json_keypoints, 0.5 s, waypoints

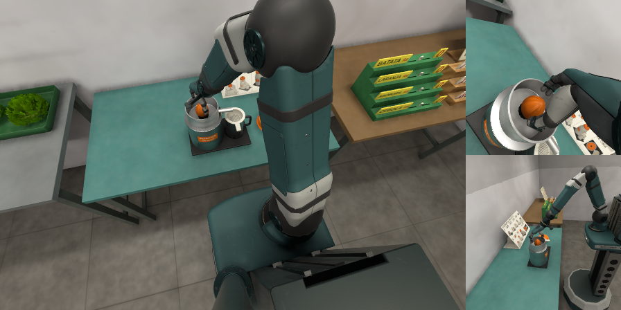R 550 149 239, 1 0 -100, 96 27 1, 64, tips 15 7 124, 21 86 125, 4 86 125. Base. Head -14 63. Camera 2 158 848, 44 -11 -89, -25 -97 0
{"arm": {"points": [548.9, 149.7, 359.3, 509.2, 138.1, 239.0, 590.4, 160.8, 239.6], "thumb": [14.6, 6.5, 123.9], "index": [21.4, 86.2, 125.4], "middle": [3.8, 85.5, 124.8]}, "base": [0.0, 0.0, 0.000], "head": [-0.248, 1.098]}

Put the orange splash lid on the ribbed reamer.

{"arm": {"points": [548.3, 149.8, 383.1, 507.1, 137.6, 263.0, 590.4, 160.7, 263.1], "thumb": [14.9, 6.3, 123.8], "index": [21.3, 87.5, 125.3], "middle": [3.9, 86.9, 124.7]}}
